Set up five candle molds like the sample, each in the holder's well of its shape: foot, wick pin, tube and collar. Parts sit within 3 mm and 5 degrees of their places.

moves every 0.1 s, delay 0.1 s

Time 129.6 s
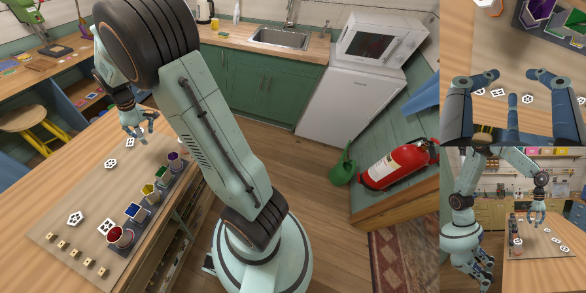C552 R421631366502600500441501419052t500466646i530517647m471517647e476526315

R456521522501508501500
R458526522500508501500
R460531521500508501500
R467535517501508501500
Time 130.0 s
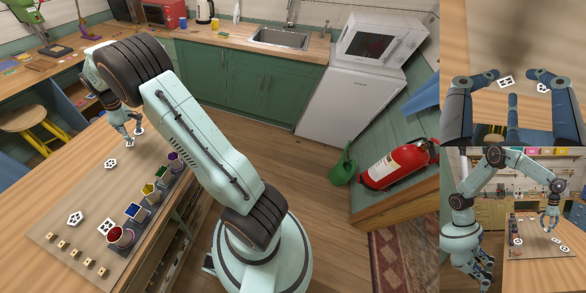C552 R402640376502600500432501427052t500466646i530517647m471517647e462543325

R476536513501507501500
R486531508501505501500
R494522504
R498510501500501501500
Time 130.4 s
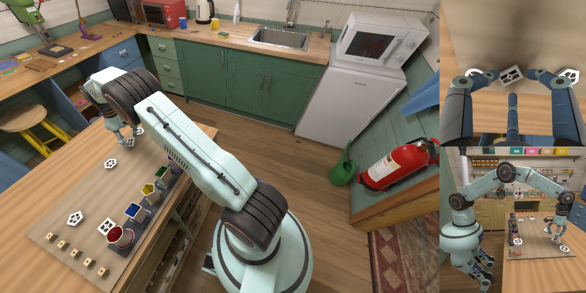C552 R391654382502600500425501434052t500466646i530517647m471517647e453560331

hold
R500500500
hold
R500501500t500501500i499499500m502499500
R500508500m501499500
